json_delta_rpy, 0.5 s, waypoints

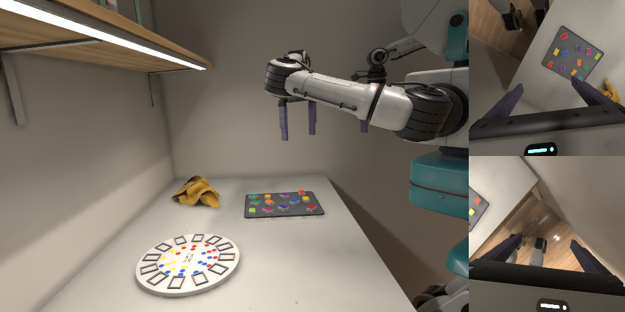R 407 -170 997, 0 0 -100, 0 -100 0, 128. L 501 141 1004, 0 0 -100, -4 100 0, 128. Camera -257 863 1165, 84 -49 -21, -52 -85 -8

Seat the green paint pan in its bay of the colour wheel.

{"right": {"position": {"x": 0.0, "y": 0.2, "z": 0.1}, "rotation": {"roll": 0.0, "pitch": 0.0, "yaw": -0.1}}, "left": {"position": {"x": 7.3, "y": 82.3, "z": -65.1}, "rotation": {"roll": 0.0, "pitch": -0.1, "yaw": 10.1}, "grip": 0.39}}
